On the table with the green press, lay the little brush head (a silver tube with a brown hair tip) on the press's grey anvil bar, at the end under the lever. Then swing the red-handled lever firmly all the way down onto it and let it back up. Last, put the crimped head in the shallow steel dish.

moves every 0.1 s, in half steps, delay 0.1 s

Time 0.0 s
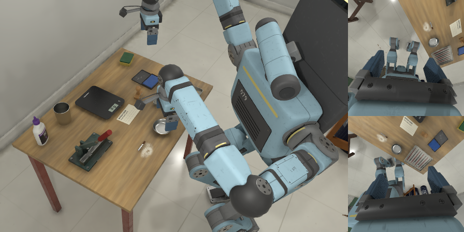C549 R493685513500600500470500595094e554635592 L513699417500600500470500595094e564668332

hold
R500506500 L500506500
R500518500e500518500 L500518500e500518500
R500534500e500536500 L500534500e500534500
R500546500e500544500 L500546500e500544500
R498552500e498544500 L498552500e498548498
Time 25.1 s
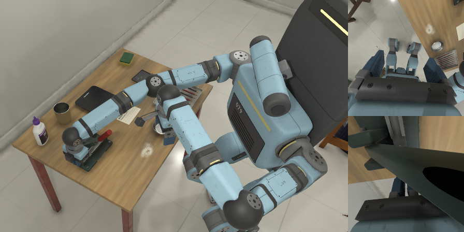C549 R422793424495600491589500454009e501731490 L513719417500600500470500595094e564688332

R488430481491494505500
R501414510506486497500
R512412537519478494500
R524428564519474492500
R534448581513472492500e475434610
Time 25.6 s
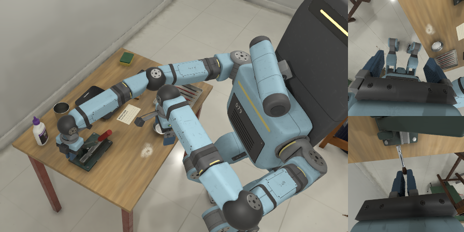C549 R423773427497600495594501466009e499718498 L513719417500600500470500595094e564688332

R544468598505470495500e477436644
R555486604498470498500e485450663
R568500603494468499500e497466663
R580506595494468499500e510476652
R592512582494468497500e518486635
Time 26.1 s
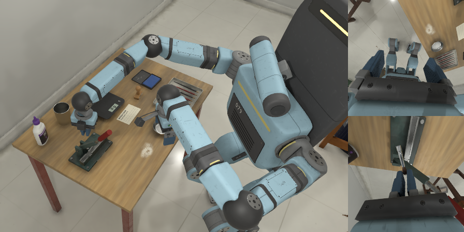C549 R437767453499600496600501494009e497705539 L513719417500600500470500595094e564688332

R604516566494468497500e522494618
R613518553494468497500e524500604
R616518543494468497500e527502591
R617522539494470497500e528506581
R617522539494470497500e529508577
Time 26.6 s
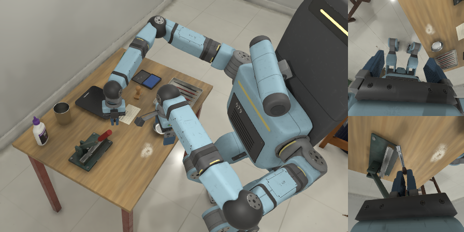C549 R467771469502599489597501524009e503704567 L513719417500600500470500595094e564688332

R620522540493468495500e528516569
R620520540493470495500e530516565
R620520540495470495500e529516559
R619522538495470495500e529516555
R611524535495470495500e526520547
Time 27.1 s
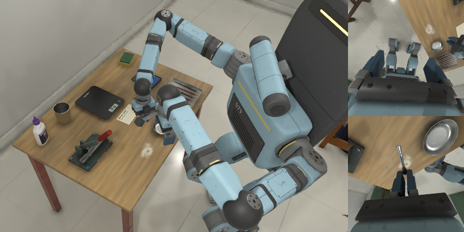C549 R499777480508598485586501551009e512708584 L513719417500600500470500595094e564688332

R601528534495474495500e525518543
R580536527495480495500
R557544520498486496500
R531540510500492498500
R513532505
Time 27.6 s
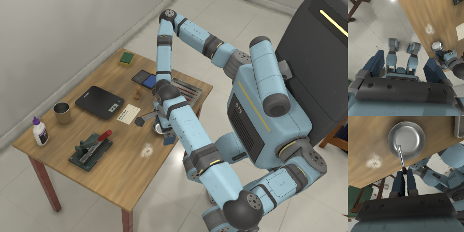C549 R521787487515597483574500567009e515714591 L513719417500600500470500595094e564688332

R504518502
hold
hold
R502518498
R502538496
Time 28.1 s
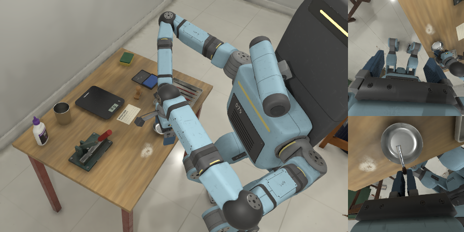C549 R522789487515597483574500567009e514715590 L513719417500600500470500595094e564688332

R502548496
R504548496e486514486
R502542498
R500532498
R500518500
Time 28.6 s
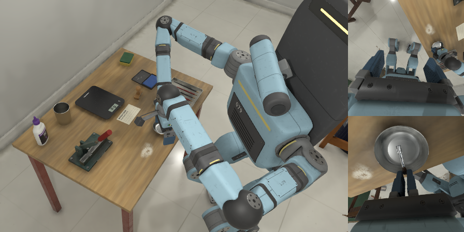C549 R522802486515597484574500567009e511720587 L513719417500600500470500595094e564688332

hold
hold
hold
R500500500500500500510
R500500500500500500508
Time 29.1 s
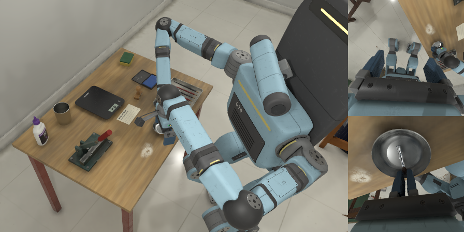C549 R522803486515597483574500567010e511720587 L513719417500600500470500595094e564688332

hold
hold
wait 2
R500498500
R500486500
R502468500500500500515
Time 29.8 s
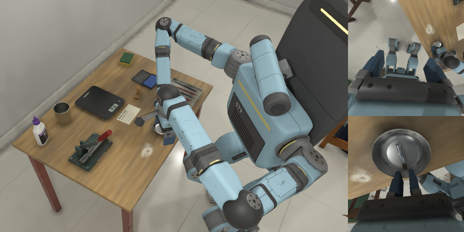C549 R522802486515597483574500567017e512720587 L513719417500600500470500595094e564688332

R505444495
R511426487500500500540e504460502
R518414480500500500533
R523412475500498500533
R521422477
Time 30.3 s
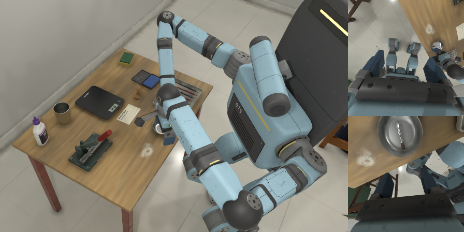C549 R526781482515597483574501567085e513710587 L513719417500600500470500595094e564688332

R518440480500500498509
R510458485
R507474491
R504488496500500500500
R502496500
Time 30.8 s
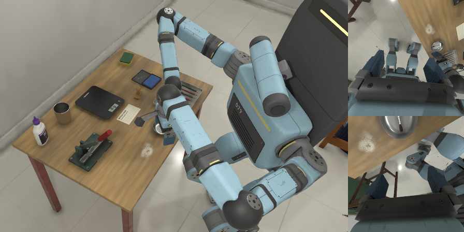C549 R529771479515597483574500567094e512706584 L513719417500600500470500595094e564688332

Re502492498
hold
hold
hold
hold
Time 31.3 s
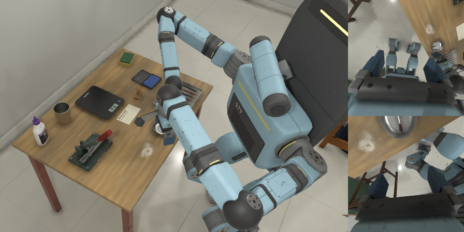C549 R529770479515597483574500567094e512704584 L513719417500600500470500595094e564688332

hold
hold
hold
hold
hold
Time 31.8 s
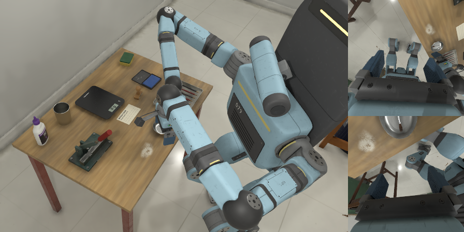C549 R529770479515597483574500567094e512705584 L513719417500600500470500595094e564688332

done
